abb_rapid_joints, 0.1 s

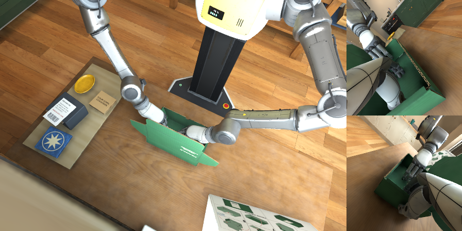R joints 87 46 -129 104 28 4 37, 559 -84 47, 10 1 -99, -2 100 1, 24, tips 16 34 133, 25 74 135, 6 74 135, -11 71 131. L joints 72 51 -109 111 55 -14 1, 543 87 18, 14 -1 -99, 0 100 -1, 78, tips 11 -6 134, 23 -102 135, 7 -97 135, -11 -98 131. Torso joints 755. Base. Camera 952 108 989, -45 -14 -88, -44 89 9
T_ROB_R: MoveAbsJ [87.3,46.0,-129.1,104.1,28.5,4.3,37.3], vmax, fine, tool0;
T_ROB_R: g_MoveTo 24.0;
T_ROB_R: Set_thumb [16.0,34.0,132.6];
T_ROB_R: Set_index [25.0,74.1,135.3];
T_ROB_R: Set_middle [6.3,74.2,135.0];
T_ROB_R: Set_ring [-11.3,71.5,131.5];
T_ROB_L: MoveAbsJ [71.8,50.7,-109.1,110.8,54.6,-14.4,0.9], vmax, fine, tool0;
T_ROB_L: g_MoveTo 77.7;
T_ROB_L: Set_thumb [11.2,-5.8,134.0];
T_ROB_L: Set_index [23.1,-102.2,134.6];
T_ROB_L: Set_middle [6.7,-97.0,134.9];
T_ROB_L: Set_ring [-11.3,-98.1,131.2];
Set_torso [755.1];
Set_base [0.0,0.0,0.0];

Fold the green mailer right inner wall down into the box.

T_ROB_R: MoveAbsJ [86.5,44.9,-129.7,102.2,28.9,5.4,37.2], vmax, fine, tool0;
T_ROB_R: g_MoveTo 22.5;
T_ROB_R: Set_thumb [14.7,33.5,132.6];
T_ROB_R: Set_index [24.7,70.8,134.9];
T_ROB_R: Set_middle [6.3,73.0,134.9];
T_ROB_R: Set_ring [-11.4,70.9,131.4];
T_ROB_L: MoveAbsJ [71.2,50.1,-109.5,109.8,54.6,-14.4,0.6], vmax, fine, tool0;
T_ROB_L: g_MoveTo 76.6;
T_ROB_L: Set_thumb [10.8,-5.7,134.3];
T_ROB_L: Set_index [24.4,-98.7,135.1];
T_ROB_L: Set_middle [6.7,-97.2,134.9];
T_ROB_L: Set_ring [-11.3,-98.9,131.1];
Set_torso [753.9];
Set_base [0.0,-0.1,0.0];
